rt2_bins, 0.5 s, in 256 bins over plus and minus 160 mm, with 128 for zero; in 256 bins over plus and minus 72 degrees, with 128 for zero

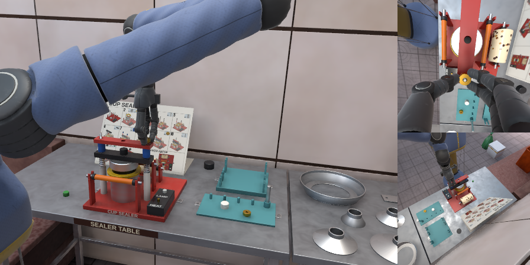R 596 -293 259, 0 0 -100, 100 2 0, 14, tips 0 -19 177, 15 17 178, -15 18 178. Base. Camera -452 -700 659, 93 20 -32, 22 -97 4

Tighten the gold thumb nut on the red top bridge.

0 128 128 131 128 128 145 219 128 112 133 128 138 130 128 140 131 128 128 128
